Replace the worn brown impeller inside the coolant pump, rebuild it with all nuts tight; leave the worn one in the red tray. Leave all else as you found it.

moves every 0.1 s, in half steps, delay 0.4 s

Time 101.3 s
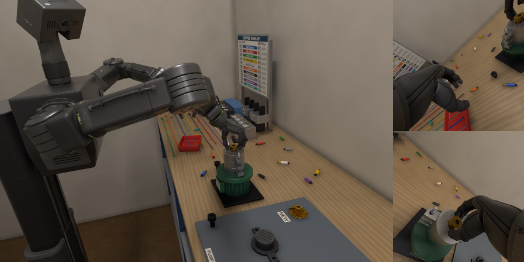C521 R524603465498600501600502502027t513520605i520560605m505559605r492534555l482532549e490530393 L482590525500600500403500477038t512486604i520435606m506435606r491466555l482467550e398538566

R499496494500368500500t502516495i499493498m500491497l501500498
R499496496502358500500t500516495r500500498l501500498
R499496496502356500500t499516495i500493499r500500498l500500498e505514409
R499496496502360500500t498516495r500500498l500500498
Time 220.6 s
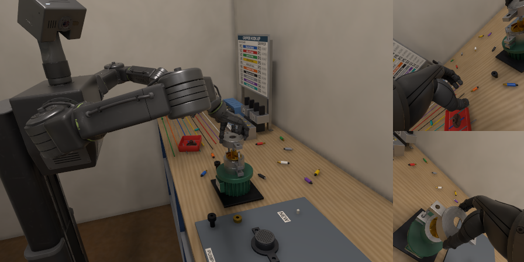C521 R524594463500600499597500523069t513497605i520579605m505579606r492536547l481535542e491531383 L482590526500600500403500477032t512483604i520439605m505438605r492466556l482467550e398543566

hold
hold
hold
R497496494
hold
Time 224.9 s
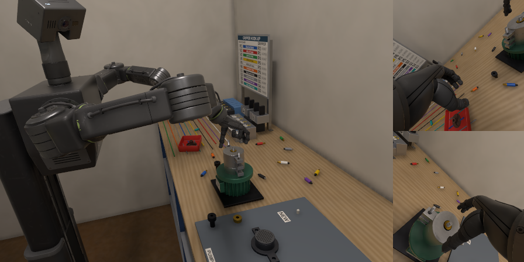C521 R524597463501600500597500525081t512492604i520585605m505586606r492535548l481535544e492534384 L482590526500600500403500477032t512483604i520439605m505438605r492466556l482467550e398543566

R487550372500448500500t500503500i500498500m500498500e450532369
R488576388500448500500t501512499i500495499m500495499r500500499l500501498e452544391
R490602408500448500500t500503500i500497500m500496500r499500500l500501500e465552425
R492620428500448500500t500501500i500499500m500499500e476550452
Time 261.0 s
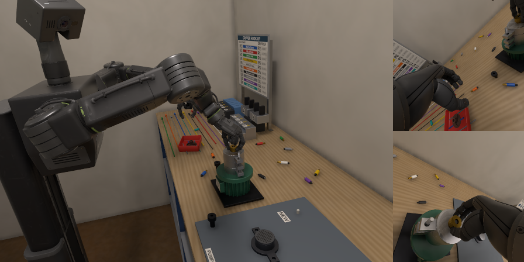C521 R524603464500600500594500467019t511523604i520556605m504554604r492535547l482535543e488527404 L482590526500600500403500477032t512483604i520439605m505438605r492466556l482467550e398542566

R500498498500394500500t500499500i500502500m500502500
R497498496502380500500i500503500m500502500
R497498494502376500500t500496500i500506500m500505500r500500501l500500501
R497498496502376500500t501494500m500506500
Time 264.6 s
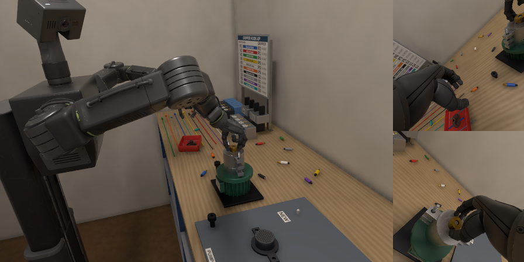C521 R524603465500600499592501539034t512516604i520563605m505562605r492534550l482533545e490527387 L482590526500600500403500477032t512483604i520439605m505438605r492466556l482467550e398542566

R502496500504388501500t500503500i500499500m500498500r500500502
R502498500504384501500t500508500i500493500m500492499r500500501
R500498498505384503500t500512500i500489500m500489499e510596520
R495498497507414503500t501502500i499500500m500499500
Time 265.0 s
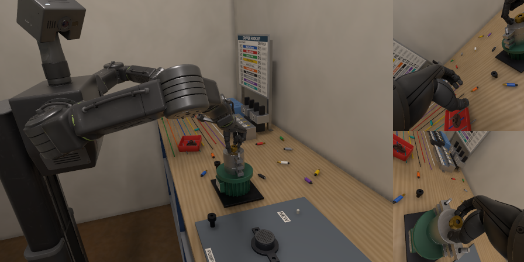C521 R524603464500600498555502583037t512514604i520564605m505564605r492534554l482533548e490530380 L482590526500600500403500477032t512483604i520439605m505438605r492466556l482467550e398542566

R496498499506458501500t501508498i499498499m500497499r500500499l500500499
R495498497502520500500t502516495i499493498m500493497r500500497l500500498
R498498498500570498500t502522492i499490497m500490496
R498498498500598500500i499491498r500500498l501500498e491410487
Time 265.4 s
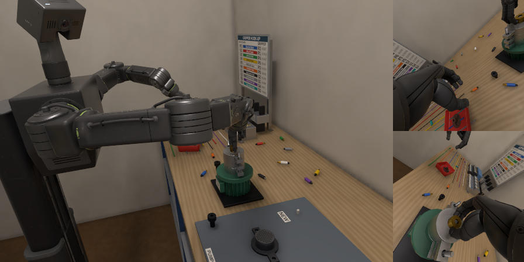C521 R525603465500600499489501599023t512521605i520558605m505557605r492534555l482533550e492546379 L482590526500600500403500477032t512483604i520439605m505438605r492466556l482467550e398542566

R496498499502608500500t503521493i499489498m500490497r500500498l501501498
R496498499502608502500r500500498e487404527
R496498499502608502500r500500498l500500498
R496498499502612500500i498490497m499490496r500500498l500500498
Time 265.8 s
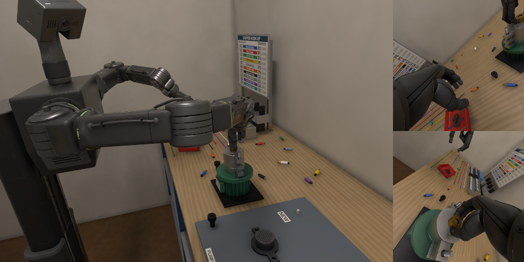C521 R525603464500600499506501600020t512524604i520557604m505556604r492534553l482533548e492545378 L482590526500600500403500477032t512483604i520439605m505438605r492466556l482467550e397542566

R498498498502618498500
R498498500502622498500t505521493r500501498l500500498
R500498500500624498500e495494587
R500498500500624498500
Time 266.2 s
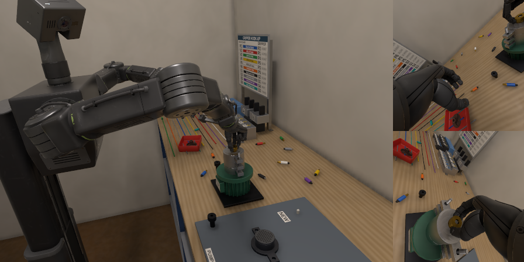C521 R524603464499600499568502573020t511524604i520556605m505556605r492534550l482534545e490527381 L482590526500600500403500477032t512483604i520439605m505438605r492466556l482467550e398542566

R500498500498624498500e486500607
R498498500498608498500t504522492r500501499l500501500e484504595
R498498498498572498500
hold
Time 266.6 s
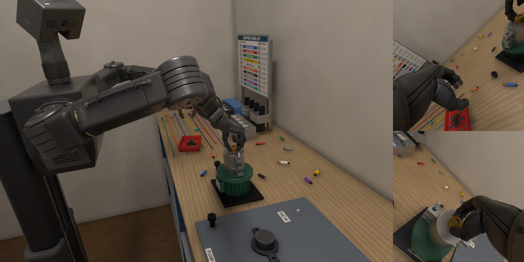C521 R524603464499600501597501523020t512523604i520556605m505555604r492535548l482534543e490527389 L482590526500600500403500477032t512483604i520439605m505438605r492466556l482467550e398542566

R500498498
hold
hold
R500498498500498500500t504519494i499493498m500493498
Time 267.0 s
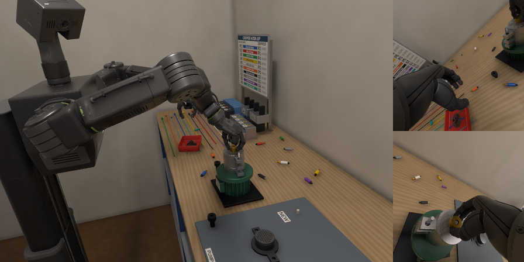C521 R524603464500600501595500468020t512523604i520556605m505555604r492536548l482534543e488526404 L482590526500600500403500477032t512483604i520439605m505438605r492466556l482467550e398542566

R500498498500490500500t501507498i500497499m500497499
R500498498500460500500t500499500i500501500m500501500e503488473
R500498498498426500500t500499500i500501500e511496441
R500498498498402500500t500499500i500502500m500502500e518512415
R497498496500392500500t500499500i500503500m500502500
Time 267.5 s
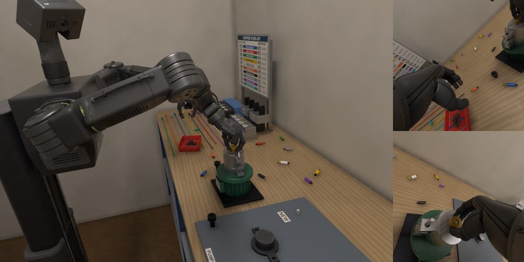C521 R524603464500600500594500466020t512523604i520556605m505555605r492536547l482534543e488527405 L482590526500600500403500477032t512483604i520439605m505438605r492466556l482467550e398542566

R497498494500388500500t500495500i500505500m500505500r500500501l500500501e511514410
R497498494502386500500t500494500i500505500m500506500
R497498496500386502500m500505500r500498505l500499504
R497498496500386502500t500498500i500502500r500499504l500499503e502512449
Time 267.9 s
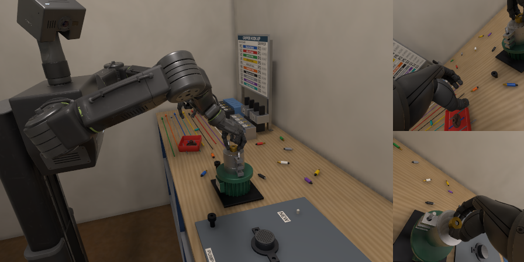C521 R524603465500600500600500498025t512520604i520557605m505557605r492536547l482534543e489526397 L482590526500600500403500477032t512483604i520439605m505438605r492466556l482467550e398542566

R500498498502390500500m501502500r500499502
R502498498504392499500t500504500i500499500m501498500r500499504l501499504
R502498500504390499500t500509500i500493500m500492500
R502498498504392501500t500512500i500489500m500489500
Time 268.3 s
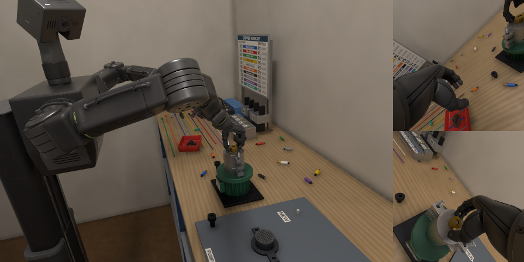C521 R524603464500600499582501557036t512514604i520563605m505562605r492535549l482534545e490528384 L482590526500600500403500477032t512483604i520439605m505438605r492466556l482467550e398542566

R499498496505420503500t501505499i500498500m500499500
R497498496505462503500t501512497i500497499m500497498r500501498l500500498
R496498499502518502500t502520493i499492497m500493496r500500497e497484494
R496498499502564500500t501518494
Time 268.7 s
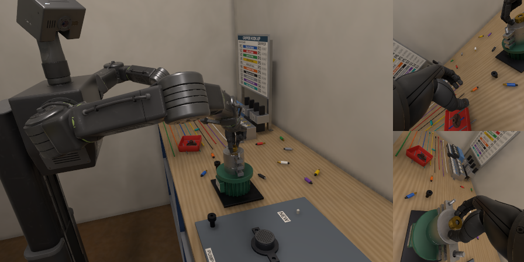C521 R524603465501600498526502596027t512519604i520559605m505559605r492533555l482533550e492539377 L482590526500600500403500477032t512483604i520439605m505438605r492466556l482467550e398542566

R496496499502592500500t501514496i499492498m500494498r500500498l501500498
R496496499502604500500t502517495i499491498m499492498r500500498e487406527
R496498499500608500500t503520493i498489497m499491497r500500498l501500498
R498498500502610500500t504521493m499490497r500500498l500500498
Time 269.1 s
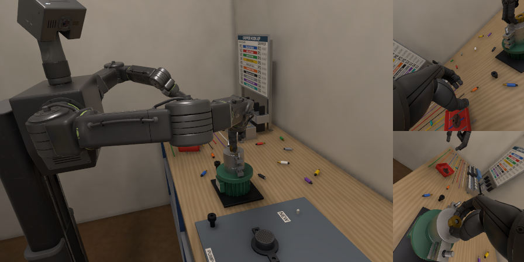C521 R525603464500600499505501600021t513523604i520557605m505556604r492534554l482533549e492543377 L482590526500600500403500477032t512483604i520439605m505438605r492466556l482467550e398542566

R498496500502612498500r500500498l500500498
R500496500502614498500r500500498l500500498
R500496500501614496500
R500498500500614498500
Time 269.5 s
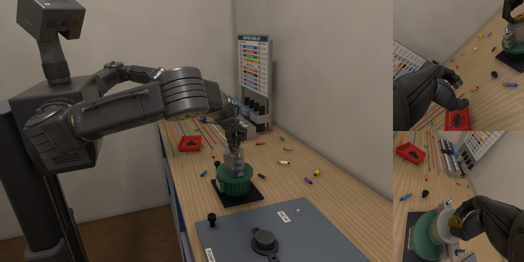C521 R524603464499600499555501583020t511524604i520557605m505556604r492533551l483533547e490529380 L482590526500600500403500477032t512483604i520439605m505438605r492466556l482467550e398542566

R500498500500614498500t504522492m500492497r499501499l500501499
R500498498498612498500t504519494i499491498m500493497e486504596
R500498498498582498500t502508498i500497499m500497499r500500499e483494581
R500498498498544498500t501500500i500501500m499500500r501499501l500499501
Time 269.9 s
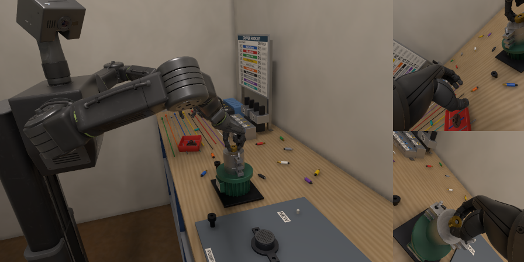C521 R524603464499600500594501534020t511523604i519556605m504555604r492533549l483533544e490527388 L482590526500600500403500477032t512483604i520439605m505438605r492466556l482467550e398542566

R500498498500488498500t502499500i500502500m500501500
R499498496500440500500t503499500i500503500m500501500
R497498496500408500500t503499500i500503500m500502500e515506422
R497498494500394500500t502497500i500505500m500504500
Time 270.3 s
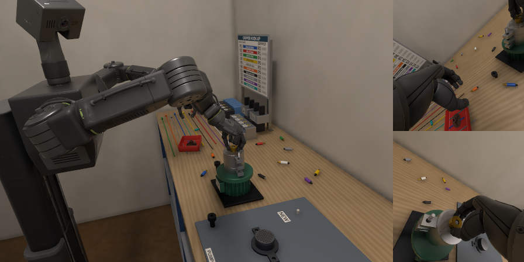C521 R524603465500600501597501475021t509522604i520556605m505556605r492534548l482534543e489528401 L482590526500600500403500477032t512483604i520439605m505438605r492466556l482467550e398542566

R497498496500390500500t502494500i500505500m500506500r499500503l500500501
R497498496500388500500t501495500m501505500l500501503
R497498496500386500500t501497500l500500503
R497498496500386500500r500501503e499508445
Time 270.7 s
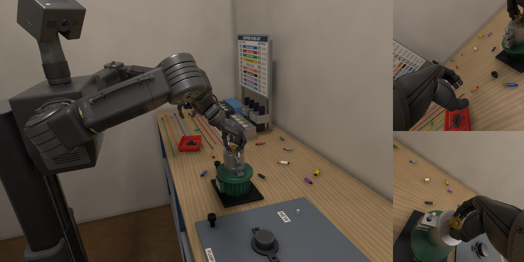C521 R524603465500600500600500502027t511519604i520559605m504558605r493533549l482532544e490527394 L482590526500600500403500477032t512483604i520439605m505438605r492466556l482467550e398542566

R499498496502388500500r500501503l500499502
R502496498504390499500t500502500r500501503l500500503
R502496500504390499500t500508500i500495500m500494500
R502498498504390501500t500512500i500490500m500489500
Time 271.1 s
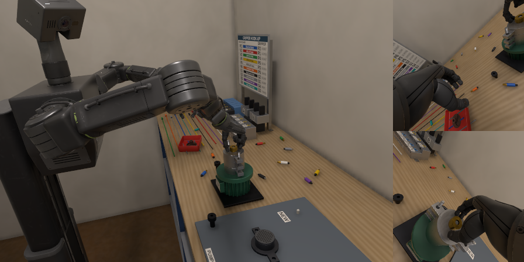C521 R524603465499600499579501561037t512514604i520563605m505563605r492533552l482533547e490529382 L482590526500600500403500477032t512483604i520439605m505438605r492466556l482467550e398542566

R499498496504414501500i500490500
R497498496506452501500t500503499i500499500m500500499l500500499
R498498498504506501500t500511497i499497499m500498498r500500498l501500498
R497498496502556500500t500520493i499493498m500494497e496446499
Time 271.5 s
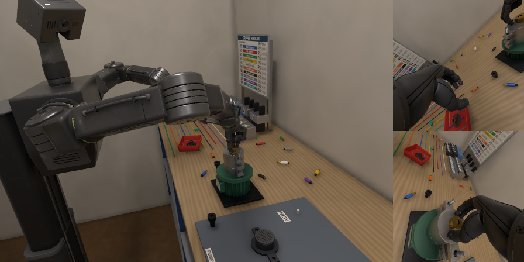C521 R524603465500600498536502593033t513517604i520562605m505562605r492534555l482532550e491534378 L482590526500600500403500477032t512483604i520439605m505438605r492466556l482467550e398542566

R498498498500588500500t501521493i499491498m500492497r500500497l501500498
R498498498500604500500t502522492i499489497m500490497l501500498e487398527
R498498498500608502500i498488497m499489497r500500498e490430533
R498498498502610500500t506521493r500500498l500500498
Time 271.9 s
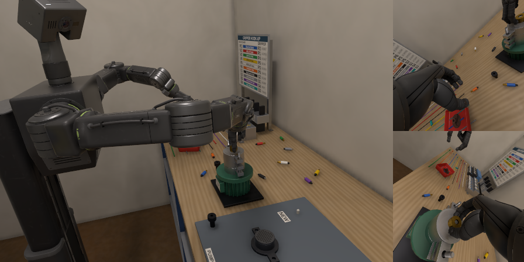C521 R525603464500600500503500600023t514522604i520557605m505557604r492534555l482533549e492544377 L482590526500600500403500477032t512483604i520439605m505438605r492466556l482467550e398542566

R500496498502612498500t508521493m499488496r500500498l500500498
R500496498502614498500t510521493r500500498e499492559
R500496498502616498500
R498496500502616498500t512521492i497488496m500492496r500500498l500501498e496500584
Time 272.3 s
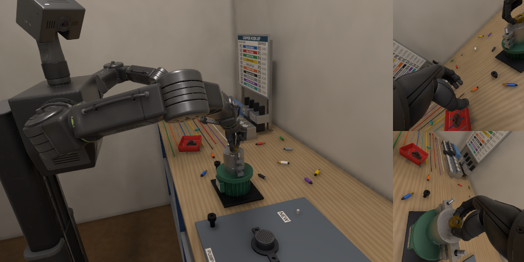C521 R524603464499600499553501585019t508525603i521556605m505556605r492534552l483533547e490530379 L482590526500600500403500477032t512483604i520439605m505438605r492466556l482467550e398542566

R496496503500614498500e490498596
R495496505498614498500t514521492m500496498r500501498e484498605
R495496507498592498500e483498591
R496496509498558498500t509520493m500496499l500501500
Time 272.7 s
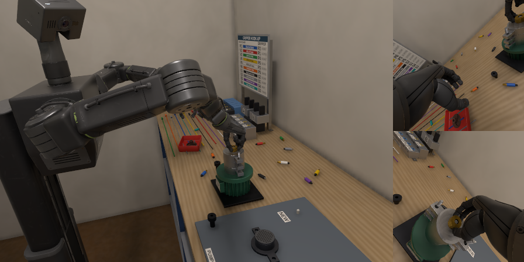C521 R525603464499600500593501538017t506525603i521556605m504553604r492534550l483533545e490528387 L482590526500600500403500477032t512483604i520439605m505438605r492466556l482467550e398542566

Ri499490497m500496499r499501499
Rt511518494i499489497m500495499
Rl500501499
Rt512515495r500501499
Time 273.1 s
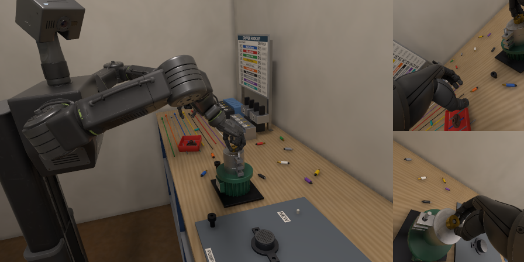C521 R525604463500600501597500477009t505529602i519554604m505548602r492535548l482534543e489527401 L482590525500600500403500477032t512483604i520439605m505438605r492466556l482467550e398542566

Rt512512497i499491498m500497499
R494494509t510500501i500497499m501502501r500500501l500500501
R494490511t510493503i500499500m501505502r500499503l501499503
R496482511t509482504i500508500m501513502r500498507l501498506e493486507
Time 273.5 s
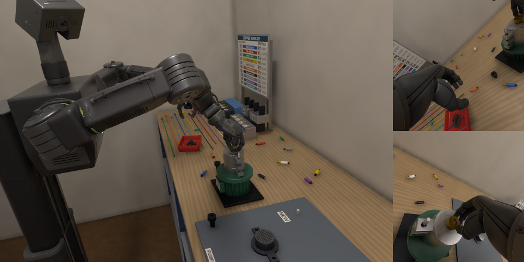C521 R525603463501600500594499466000t504537600i519552605m504547603r491535547l482535543e488527404 L482590525500600500403500477032t512483604i520439605m505438605r492466556l482467550e398542566

R496472509t509474504i500514500m500519501r500499505l500499504e489472506
R494458499500498502500t511466503i500519500m500519501e487458496
R496454480500496502500t515463499i500518500m500518500r500500502l500500501e491458475
R506458440500490502500t505480499i500515500m500514500l500500501e498458437
